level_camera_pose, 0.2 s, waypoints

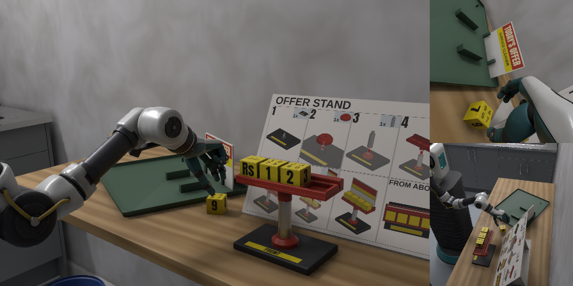R -13 349 993, 44 90 2, 28 -16 95, 55, tips 15 12 124, 24 82 125, 6 82 125, -10 40 66, -21 39 60. Base. Camera 424, -1 25 97, 100 4 0
R497587498544590502528484595055t500500500i500500500m500500500r500500500l500500500 B500500500

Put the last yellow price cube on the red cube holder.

R497590498544590502528484595055i500499500r500500499
